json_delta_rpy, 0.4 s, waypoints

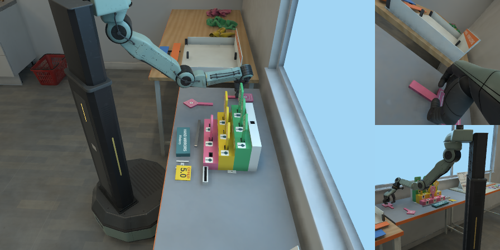R 703 -231 31, 3 3 -100, 71 71 4, 20, tips 22 29 128, 23 84 130, 8 52 90, -13 48 80. Base. Camera -528 -1167 994, 51 59 -63, 75 -66 -1

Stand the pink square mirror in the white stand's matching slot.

{"arm": {"position": {"x": -1.2, "y": 0.5, "z": -35.8}, "rotation": {"roll": 0.0, "pitch": 0.0, "yaw": 0.5}, "grip": 0.18, "thumb": {"thumb_x": 0.0, "thumb_y": -0.9, "thumb_z": 0.0}, "index": {"index_x": 0.0, "index_y": -0.3, "index_z": 0.0}, "middle": {"middle_x": 0.0, "middle_y": -0.1, "middle_z": 0.0}, "ring": {"ring_x": 0.0, "ring_y": -0.8, "ring_z": -0.6}}}
